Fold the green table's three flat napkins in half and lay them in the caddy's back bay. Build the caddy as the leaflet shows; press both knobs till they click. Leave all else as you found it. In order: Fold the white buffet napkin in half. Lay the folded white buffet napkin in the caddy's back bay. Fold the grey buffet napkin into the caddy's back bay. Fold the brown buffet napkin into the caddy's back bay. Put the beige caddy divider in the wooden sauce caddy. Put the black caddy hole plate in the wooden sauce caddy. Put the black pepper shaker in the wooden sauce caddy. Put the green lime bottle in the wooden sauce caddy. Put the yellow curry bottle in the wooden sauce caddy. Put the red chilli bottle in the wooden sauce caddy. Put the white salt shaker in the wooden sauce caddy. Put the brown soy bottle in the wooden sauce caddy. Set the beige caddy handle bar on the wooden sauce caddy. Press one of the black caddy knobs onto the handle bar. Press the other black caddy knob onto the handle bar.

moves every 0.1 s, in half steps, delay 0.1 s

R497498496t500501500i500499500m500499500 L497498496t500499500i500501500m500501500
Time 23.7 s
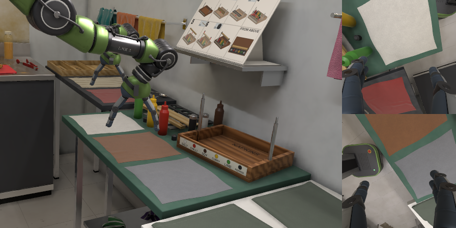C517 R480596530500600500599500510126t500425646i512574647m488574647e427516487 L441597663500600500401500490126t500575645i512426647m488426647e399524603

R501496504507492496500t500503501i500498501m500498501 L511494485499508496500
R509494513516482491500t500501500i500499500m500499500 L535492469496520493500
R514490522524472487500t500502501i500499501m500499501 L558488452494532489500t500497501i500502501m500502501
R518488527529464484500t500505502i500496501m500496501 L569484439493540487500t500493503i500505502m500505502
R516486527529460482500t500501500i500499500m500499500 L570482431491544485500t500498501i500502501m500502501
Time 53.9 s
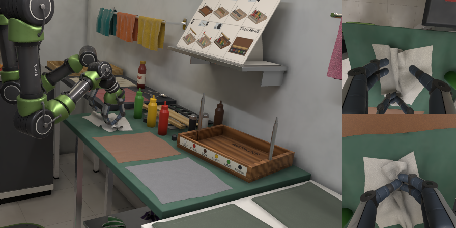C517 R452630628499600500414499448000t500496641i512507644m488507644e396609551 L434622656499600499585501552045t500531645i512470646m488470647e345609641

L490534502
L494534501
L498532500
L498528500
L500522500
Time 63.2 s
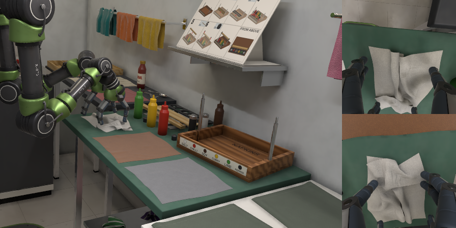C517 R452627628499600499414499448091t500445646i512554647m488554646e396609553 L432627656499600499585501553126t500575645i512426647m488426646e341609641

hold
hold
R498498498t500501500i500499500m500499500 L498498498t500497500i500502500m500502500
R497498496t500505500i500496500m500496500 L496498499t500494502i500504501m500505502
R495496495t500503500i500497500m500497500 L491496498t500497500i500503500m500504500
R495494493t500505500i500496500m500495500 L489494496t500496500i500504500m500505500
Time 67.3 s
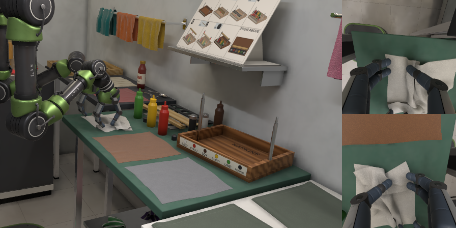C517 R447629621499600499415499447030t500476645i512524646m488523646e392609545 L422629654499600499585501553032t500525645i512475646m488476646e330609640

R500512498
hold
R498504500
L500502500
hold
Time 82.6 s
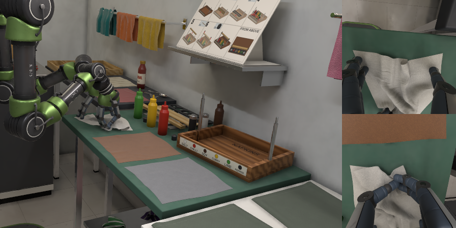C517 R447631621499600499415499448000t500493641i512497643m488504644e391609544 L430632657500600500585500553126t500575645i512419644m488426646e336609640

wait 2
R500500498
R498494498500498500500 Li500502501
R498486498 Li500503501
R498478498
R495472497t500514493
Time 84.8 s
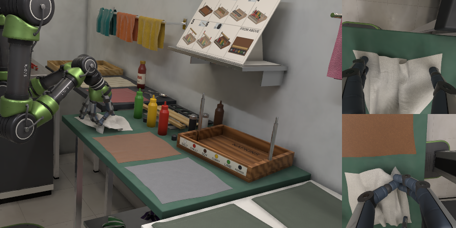C517 R440624609499600500415499447000t500493641i512496643m488504644e385608535 L430631657500600500585501553126t500575645i512427647m488426647e336609640

Lm500501499
hold
R498500498
Lt500500501
hold
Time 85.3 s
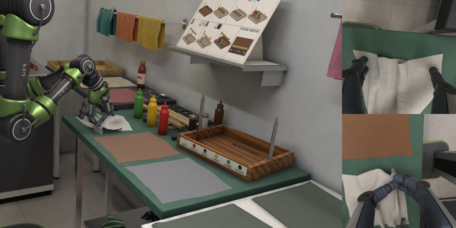C517 R439625608499600499415499447000t500493641i512496643m488504644e384608533 L430632657500600500585500553126t500575645i512427647m488426646e336609640

hold
L498500500i500499500
L498498500
L498494500t500499499
L500490500t500497499i500502500m500503501
L500486500t500495501i500504501m500505502
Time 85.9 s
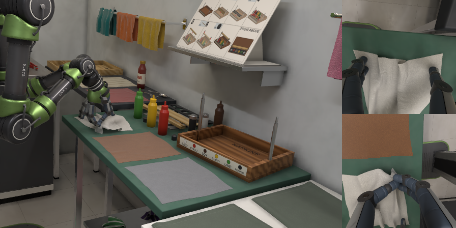C517 R439625608499600499415499447000t500493641i512496643m488504644e384608533 L430631657500600500585500553126t500575646i512426647m488426646e336609640

L500484498t500489504i500509503m500510503
L498484498t500480505i500516504m500517504
L498484498t500499498i500502499m500502499
L498484498i500498497m500498497
L498484498t500507496i500496497m500496497
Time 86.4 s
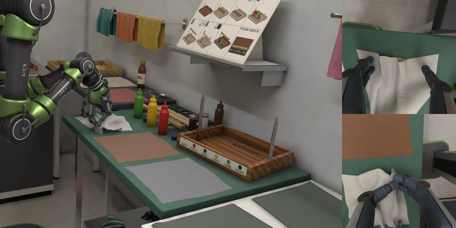C517 R439625608499600499415499447000t500493641i512496643m488504644e384608533 L430629657500600500585500553103t500559650i512438650m488440650e337609640

L496484499t500500498i500501498m500501498
L493486497t500496500i500504500m500504500
L491488496t500495500i500504500m500504500
L491492494t500496501i500503501m500504501
L488494492t500487502i500510502m500510502
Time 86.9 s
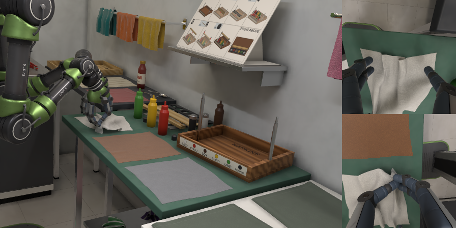C517 R439625608499600499415499447000t500493641i512496643m488504644e384608533 L429626657500600500585500553108t500563646i512438647m488439647e338609641

L486496493t500496500i500504500m500504500
L486496493i500502499m500502499
L484496493t500500499i500501499m500501499
L486496493t500498499i500503499m500503499
L486496493t500497500i500504500m500504500
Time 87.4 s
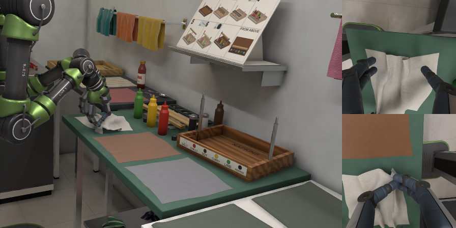C517 R439625608499600499415499447000t500493641i512496643m488504644e384608533 L427625655500600500585500553095t500557646i512443647m488445647e336609640

L486498493t500496500i500504500m500505500
L484498491498500502500t500496500i500505500m500505500
L484498491t500496500m500505500
L484498491t500496500i500505500m500505500
L486498493t500496500i500505500m500505500
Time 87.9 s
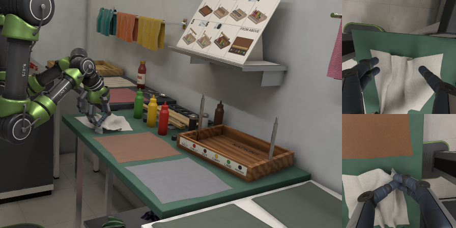C517 R439625608499600499415499447000t500493641i512496643m488504644e384608533 L425625654499600500585501553083t500551646i512450647m488452647e334609640

L486498493t500492500i500505500m500505500
L486498493t500496500i500505500m500505500
L486498491t500496500i500505500m500505500
L484498491t500495500i500505500m500505500
L484498493t500491500i500505500m500505500
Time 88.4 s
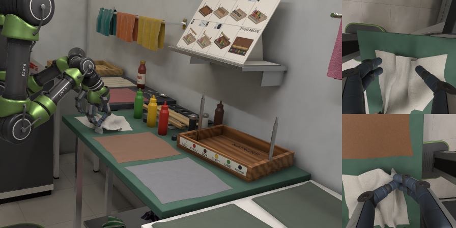C517 R439625608499600499415499447000t500493641i512496643m488504644e384608533 L422625653499600499585501553070t500544646i512457647m488459647e332609640

L484500493t500495500i500505500m500505500
L486500493t500495500i500505500m500505500
L486500493t500495500i500505500m500505500
L488498492t500495500i500505500m500505500
L491498494t500494500i500505500m500505500
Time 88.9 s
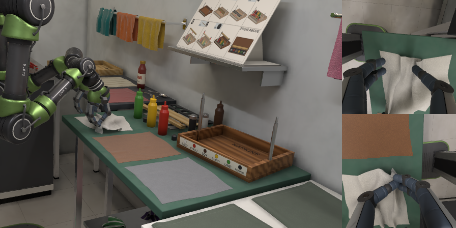C517 R439625608499600499415499447000t500493641i512496643m488504644e384608533 L420625651499600499585501553054t500536646i512464647m488466647e329609640

L493500495t500495500i500505500m500505500
L495508497i500505500
L496518499t500495498m500504499
L498526498t500499500i500503500m500501500
L498528500
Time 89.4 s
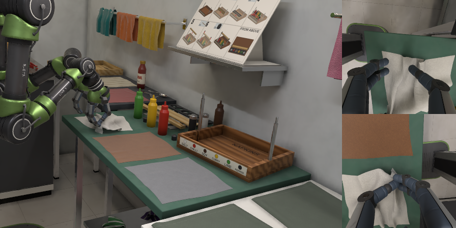C517 R439625608499600499415499447000t500493641i512496643m488504644e384608533 L419626651499600499585501553040t500528646i512471647m488472647e328609640

L498526500
L498520500t500501500
L498516498
L498512498
hold
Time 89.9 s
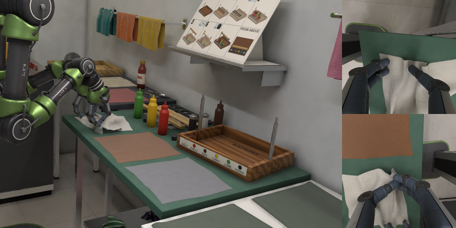C517 R439625608499600499415499447000t500493641i512496643m488504644e384608533 L419630651499600499585501553040t500529646i512472647m488472647e325609640

hold
hold
hold
hold
L500504500
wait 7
Lt500496500i500505500m500504500
Lt500495500m500505500
hold
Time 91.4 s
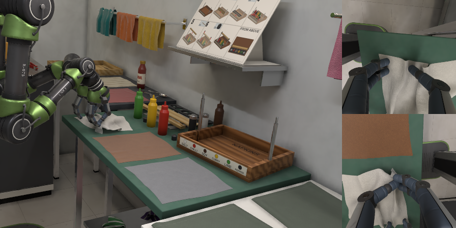C517 R439625608499600499415499447000t500493641i512496643m488504644e384608533 L419631651499600499585501553039t500528646i512472647m488473647e325609640

Lt500495500i500506500m500505500
Lt500495500i500501500m500505500
Lt500495500m500505500
Lt500495500m500505500
Lt500495500m500505500
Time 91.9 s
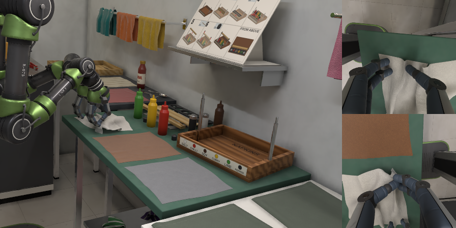C517 R439625608499600499415499447000t500493641i512496643m488504644e384608533 L419631651499600499585501553029t500522646i512472647m488480647e325609640

L498504498t500494500m500505500
Lt500494500m500505500
Lt500493500m500505500
L495504497t500493499m500505500
Lt500492499m500506500
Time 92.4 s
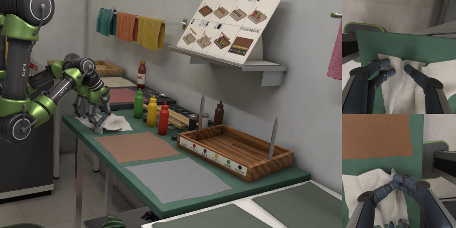C517 R439625608499600499415499447000t500493641i512496643m488504644e384608533 L419631651500600500585500553022t500519647i512473647m488487647e325609640

Lt500492499m500506500
Lt500493499m500506500
Lt500493500m500506500
Lt500493499m500506499
L498506498t500493499m500505499
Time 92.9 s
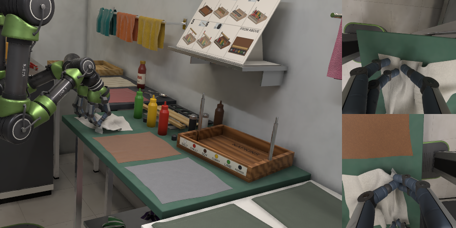C517 R439625608499600499415499447000t500493641i512496643m488504644e384608533 L419631651500600500585501553010t500511646i512474647m488495647e325609640

Lt500492499
Lm500503500
L495504497t500492499
Lt500492496i500506499m500506497
Lt500482491i500513497m500514493
Lt500474485i500520494m500521489
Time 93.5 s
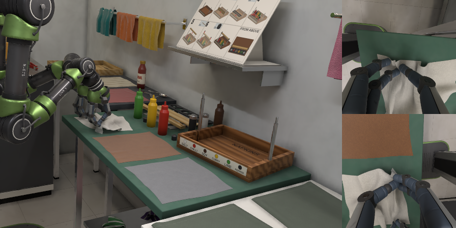C517 R439625608499600499415499447000t500493641i512496643m488504644e384608533 L419631651500600500585500553005t500508647i512476647m488496648e325609640

Lt500473484i500517494m500522488
Lm500523488
L496504499i500505498
Li500503499
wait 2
L498500498
L498496498
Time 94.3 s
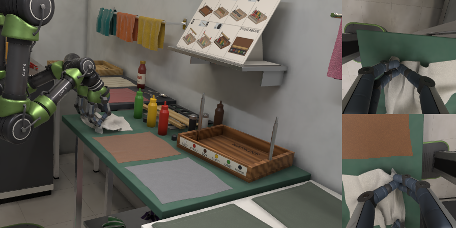C517 R439625608499600499415499447000t500493641i512496643m488504644e384608533 L419631651499600499585501553000t500505646i512492642m488496647e325609640

L498492498
L498488498
L498482498t500475485
L498480498
L498478500
L498478500
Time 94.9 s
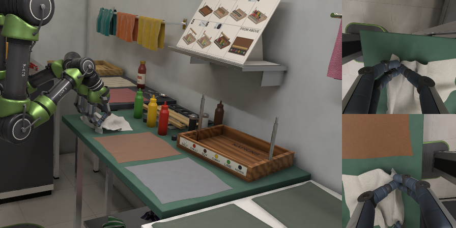C517 R439625608499600499415499447000t500493641i512496643m488504644e384608533 L419629651499600499585501553000t500505646i512493642m488496647e326609640

L498480500
L500484498
L500488498
hold
hold
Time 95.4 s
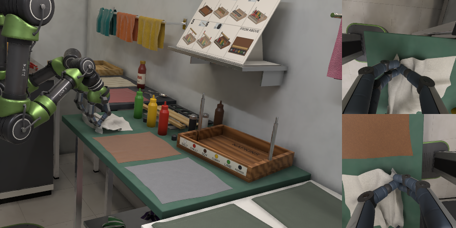C517 R439625608499600499415499447000t500493641i512496643m488504644e384608533 L419626651499600499585501553000t500505646i512492642m488496648e328609640

hold
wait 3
R502492502502500498500 L500492502502500498500
R509484506503500495500 L501486504
R516474511505500493500 L505474507505500493500
R522466516506500491500 L508466509506500491500
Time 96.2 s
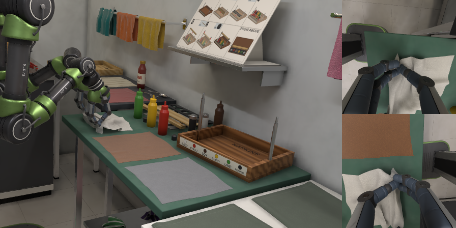C517 R439624608500600500415500447000t500493641i512496643m488504644e384608533 L419624651500600500585501553000t500504645i512492642m488495648e328609640

R526460519506500489500 L510460510506500489500
R527456521508500488500 L513456512506500489500
R529456523508500488500 L513456512508500488500
R529456521508500488500 L513456514508500488500
R529456521508500488500 L515454513508500488500
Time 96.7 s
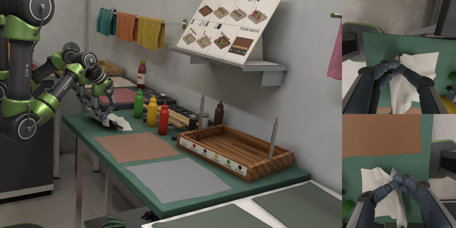C517 R444617612507600504416508447000t500493641i512496643m488504644e387609538 L421617653506600503585493553000t500504645i512492642m488495648e330609640

R527454521508500488500 L517454515508500488500
R527454521508500488500 L520456516508500490500
R527454521508502488500 L520456518508500490500
R527456521506502489500 L522454518508500488500
R527454521506500489500 L522454520506500489500
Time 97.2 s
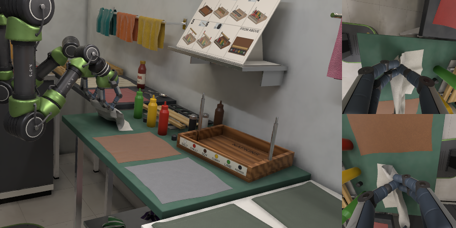C517 R450609616514599509417517448000t500493641i512496643m488504644e391609544 L425609656513599509584484552000t500504645i512492642m488495648e335609640

R527454521506500489500 L524454520506500489500
R527454521508500488500 L527456521506500489500
R527456521508500488500 L527456521508500488500
R527456521508500488500 L529456523508500488500i500504499
R527456521508500488500 L529456523508500488500
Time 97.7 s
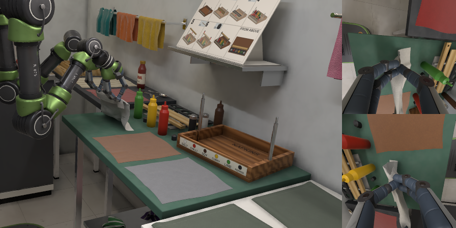C517 R456600621521597513418525449000t500493641i512496643m488504644e395609551 L430600660521597513582476551000t500504645i512492642m488495648e341609641

R527456521506500489500 L531456522508500488500
R527458521506500491500 L531458522506500489500t500476485
R529458521506500491500 L531458522506500491500
R529458521506500491500 L531460522506500491500
R531460520506500489500 L533460522506500491500
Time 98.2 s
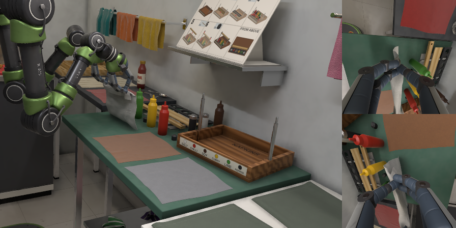C517 R462592625528594518420533450000t500493641i512496643m488504644e400608557 L437592665528595517580468550000t500504645i512492642m488495648e348608641

R531460522506500489500 L533460522508500490500
R533460522508500488500 L533460522506500489500
R535460522508500490500 L535460522506500489500
R535460522506500491500 L535460522506500489500
R535462522506500491500 L535462524506500491500
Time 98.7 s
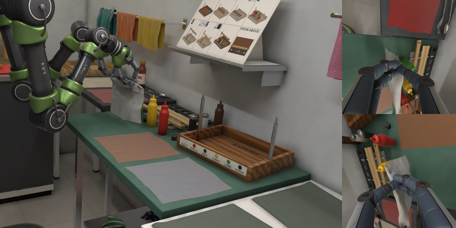C517 R468585629534591521422541452000t500493641i512496643m488504644e404607564 L443585670534592521578460549000t500504645i512492642m488495648e356607643

R535462524506500491500 L535464524506500491500
R535464524506500491500 L537464523506500491500
R537464523506500491500 L537464523506500491500
R534468520504500491500 L535466522505500493500
R530470518505500493500 L530472518505500493500
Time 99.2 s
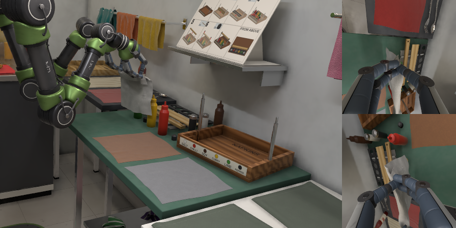C517 R476578634539588525425547453000t500493641i512496643m488504644e409605570 L451578674539589524575454547000t500504645i512492642m488495648e364605644

R523476514 L523478514
R516482511503500495500 L516484509503500495500
hold
hold
L500496500
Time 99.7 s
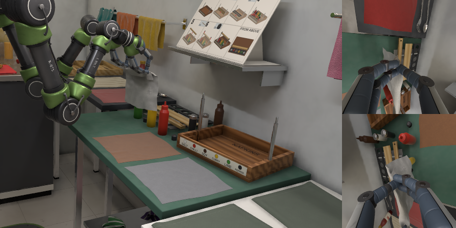C517 R481573637543586527427550454000t500493641i512496643m488504644e413603573 L456574677542587526574450546000t500504645i512492642m488495648e368603646

hold
hold
hold
hold
hold
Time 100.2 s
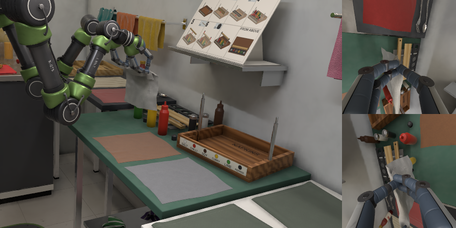C517 R481573637543586527427551454000t500493641i512496643m488504644e413603573 L456574677542587527574450546000t500504645i512492642m488495648e368603646

R496506499498500502500 L495506497498502502500
R493514497497500505500 L491512496
R489526494495500507500 L487524494497500505500
R486534493494500509500 L484532491495500507500
R484540489494500509500 L482538489494500509500
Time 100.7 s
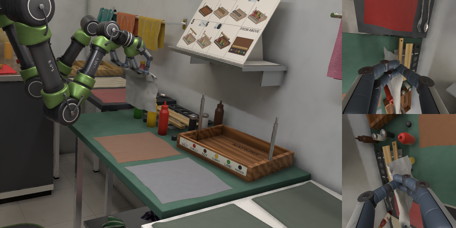C517 R480575637542587526426549454000t500493641i512496643m488504644e412603573 L455575677541587526574451546000t500504645i512492642m488495648e367603646

R484542489494500509500 L481542487494500509500
R484544489494500509500 L482542489494500509500
R482544489494500509500m500487494 L482542489494500509500
R481544487494500511500 L481544487494500509500
R479542488494500509500 L479542488494500509500
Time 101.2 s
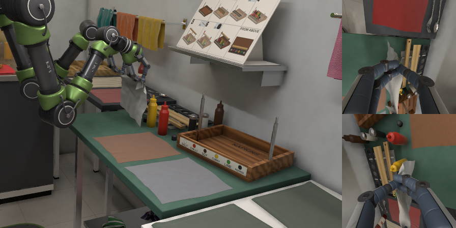C517 R477583635536591522423542452000t500493641i512496644m488504644e409605569 L452583675536591522577458548000t500504645i512492642m488495648e362605645

R476540484494500509500 L476540484494500509500
R472536483496500509500 L472536483494500509500
R469532480495500507500 L470534482495500507500
R467530480495500507500 L467532480495500507500
R467530478495500507500 L467530478495500507500
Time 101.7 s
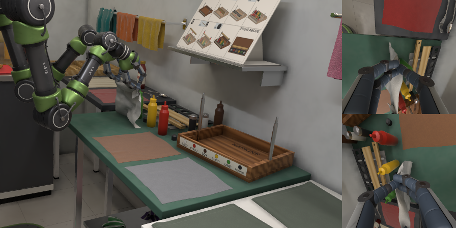C517 R473590633530593519421536451000t500493641i512496644m488504644e406607564 L448590673531593519579464549000t500504645i512492642m488495648e357606644

R467530478495500507500 L467530478495500507500
R467532480495500507500 L467532480496500509500
R467532480496500509500 L468532482496500509500
R469534480496500509500 L468534482496500509500
R469534480494500509500 L470532482495500507500
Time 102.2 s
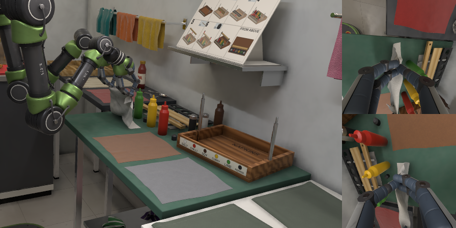C517 R467597628526595516419530450000t500493641i512496644m488504644e401608559 L442597669526595516581470550000t500504645i512492642m488495648e350608642

R470534482493500507500 L469534480493500507500
R470534482493500507500 L469534480493500507500
R470534482496500509500 L469534480494500509500
R470534482496500509500 L470534482496500509500
R469534480496500509500 L470534482496500509500
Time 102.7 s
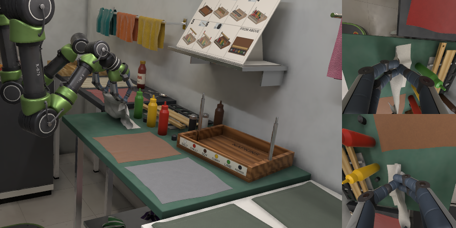C517 R461604625520597512418524449000t500493641i512497644m488503644e398609554 L436604665521597512583476551000t500504645i512492642m488495648e344609641

R469534480496500509500 L470534482494500509500
R469534480494500509500 L470534482494500509500
R470534482494500509500 L467534480494500509500
R467532480494500509500 L467534480494500509500
R467532480493500507500 L467532478494500509500
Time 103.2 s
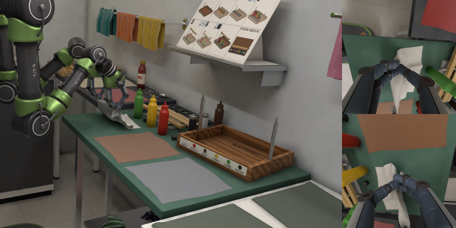C517 R455611621514599509416517448000t500493641i512497644m488503644e394609549 L430611662515599509584483552000t500504645i512492642m488495648e338609641

R465530478495500507500 L467530480493500507500
R467530478496500509500 L467530480495500507500
R467530480496500509500 L467530480496500509500
R467532480494500509500 L467532480496500509500
R470534482494500509500 L469534480494500509500
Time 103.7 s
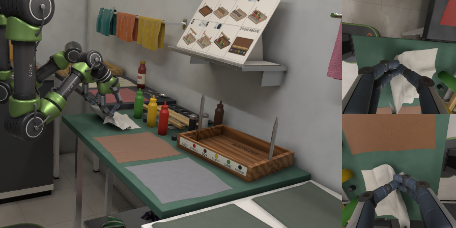C517 R449617617509599506416510447000t500493641i512497644m488504644e390609543 L424617658509599505584489552000t500504645i512492642m488495648e331609640

R472536481494500509500 L472536481494500509500
R474538483496500509500 L474538483494500509500
R476540484495500507500 L477540486495500507500
R479538488495500507500 L479538488495500507500
R484534491 L484536491
